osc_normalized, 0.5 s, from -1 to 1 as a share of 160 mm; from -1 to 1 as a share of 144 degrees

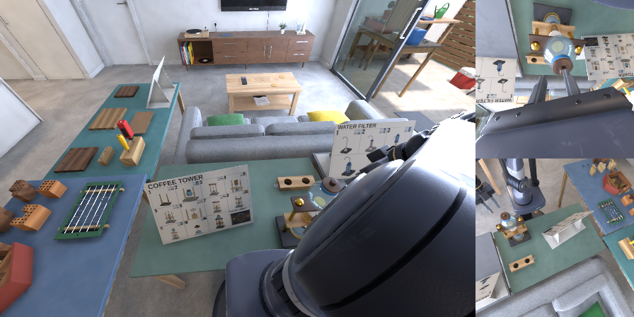R 269 -194 451, 32 14 -93, -41 91 0, 35. Base. Camera 18 147 845, 66 -5 -75, -8 -100 0

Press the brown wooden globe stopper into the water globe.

[-0.152, -0.311, 0.238, 0.000, 0.000, 0.000, 0.36, 0.000, 0.000, 0.000]
